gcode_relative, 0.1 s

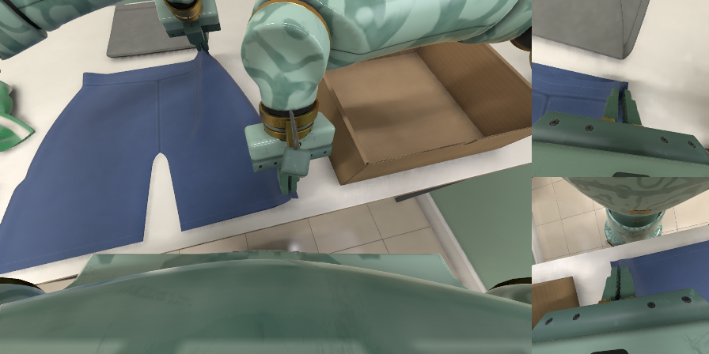R 321 -40 61, -37 -9 -93, -24 97 0, 4. L 704 165 61, 46 11 -88, 23 -97 0, 9. Base. Head 0 69. Camera 221 0 362, 36 0 -93, 0 -100 0

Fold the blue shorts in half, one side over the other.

T1 G91 G1 X-0.1 Y4.3 Z6.6 A0.0 B0.0 C0.0 S6.3
T2 G91 G1 X-1.2 Y2.5 Z3.7 A0.0 B0.0 C0.0 S6.2
